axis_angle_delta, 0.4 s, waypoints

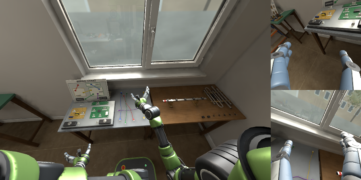R 597 -77 1100, 100 -4 -8, 0 -90 45, 126, tips 0 -75 146, 12 74 147, -12 74 147. L 254 400 882, 61 60 -52, 44 -80 -40, 126, tips 0 75 145, 12 -74 147, -12 -74 147. Base. Camera 110 -6 1668, 67 -5 -74, -7 -100 0

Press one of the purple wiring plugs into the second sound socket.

right position: -5.7 3.3 -11.4; rotation: 0.31 0.95 -0.05 36.0; thumb: 0.0 0.0 0.0; index: 0.0 0.0 0.0; middle: 0.0 0.0 0.0
left position: 0.0 0.0 0.0; rotation: 0.93 -0.36 -0.06 0.1
base: 0.0 0.0 0.0
